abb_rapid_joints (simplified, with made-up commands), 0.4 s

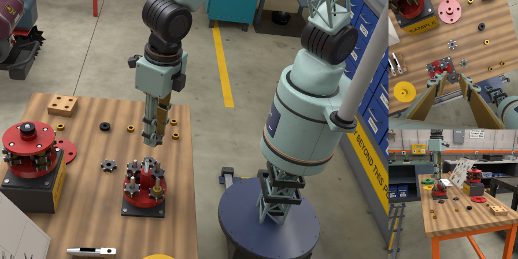R joints -35 30 113 -2 37 64, 593 385 192, 1 -2 -100, -47 -88 1, 42. Torso joints 164. Camera 615 1255 924, -11 -77 -63, -99 4 13
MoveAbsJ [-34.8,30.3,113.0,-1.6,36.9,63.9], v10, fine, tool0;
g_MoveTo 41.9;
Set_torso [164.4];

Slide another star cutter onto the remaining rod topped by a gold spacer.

MoveAbsJ [-40.4,33.5,108.4,0.2,38.1,69.4], v300, fine, tool0;
g_MoveTo 32.6;
